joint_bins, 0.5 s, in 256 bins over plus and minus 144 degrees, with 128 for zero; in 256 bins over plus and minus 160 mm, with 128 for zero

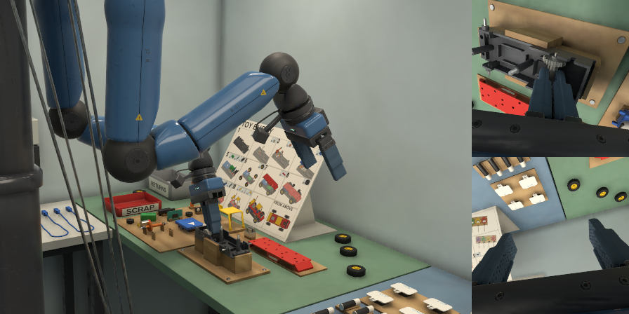R joints 11 -11 134 1 -93 -3, 439 -282 294, 50 -7 -86, 14 99 0, 94. L joints -14 -4 87 24 -78 10, 393 47 67, 0 -41 -91, 0 91 -41, 7. Torso joints 831. Base. Camera -414 -1189 595, 56 80 -23, 82 -57 2

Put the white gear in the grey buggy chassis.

128 128 128 128 128 128 255 128 128 127 128 128 128 59 128 128 128 128
